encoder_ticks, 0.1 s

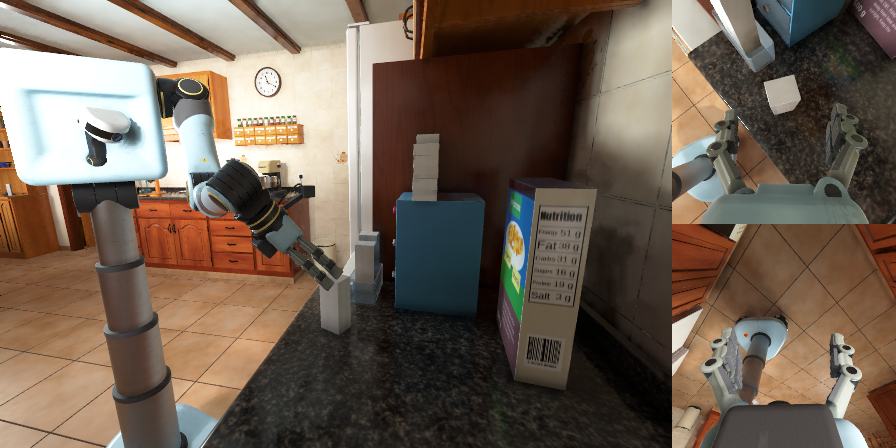R joints 30 0 86 0 -115 0, 516 -241 1029, 0 0 -100, 0 -100 0, 104. L joints 38 -2 64 -42 -101 -94, 566 367 1039, -3 63 -77, 100 5 0, 104. Torso joints 632. Camera 1076 108 1257, -84 50 -21, 52 86 -3
2384,2047,3024,2047,739,2048,104,2480,2024,2772,1572,899,975,104,632

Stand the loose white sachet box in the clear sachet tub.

2384,2048,3024,2047,738,2048,104,2551,2033,2652,1597,877,1090,104,632
